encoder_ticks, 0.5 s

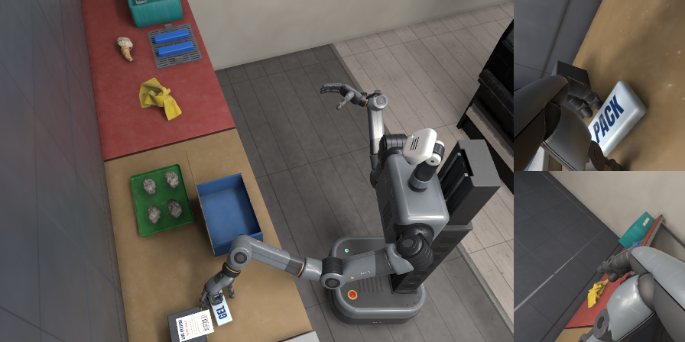R joints -4 2 88 121 -85 76 -154, 278 -527 987, 88 48 3, 47 -87 17, 96, tips 17 -13 122, 29 106 124, 6 107 125, -18 107 121. L joints 55 13 -7 57 -20 -85 23, 747 314 839, -10 42 -90, -93 -36 -7, 76, tips 17 0 124, 28 -93 124, 6 -93 125, -13 -40 67. Torso joints 480. Base. Camera 583 771 2343, 2 -56 -83, -100 0 -2
1998,2068,3049,3427,1081,2916,290,96,17,-13,122,29,106,124,6,107,125,-18,107,121,2676,2194,1971,2702,1822,1078,2309,76,17,0,124,28,-93,124,6,-93,125,-13,-40,67,480,0,0,2048

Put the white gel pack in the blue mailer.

1998,2068,3049,3427,1081,2916,290,96,17,-13,122,29,106,124,6,107,125,-18,107,121,2674,2195,1972,2703,1822,1079,2310,64,17,-5,124,27,-85,124,6,-87,125,-13,-40,67,480,0,0,2048
